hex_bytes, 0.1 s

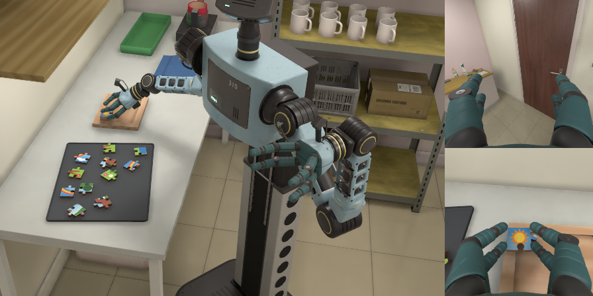R -399 1312 1956, -81 59 2, 2 0 100, 34, tips 19 -25 131, 19 25 131, -19 27 131, -19 -28 131. L 136 753 913, -84 7 -53, -52 12 85, 112, tips 19 66 131, 19 -66 131, -19 -66 131, -19 66 131. Base. Camera 1381, 3 60 80, 100 -4 0

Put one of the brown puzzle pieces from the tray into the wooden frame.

7FB81A812800800800B2B800800800800800800800800800800800800800800800800800800000800800800800800800800800800800800800800800800
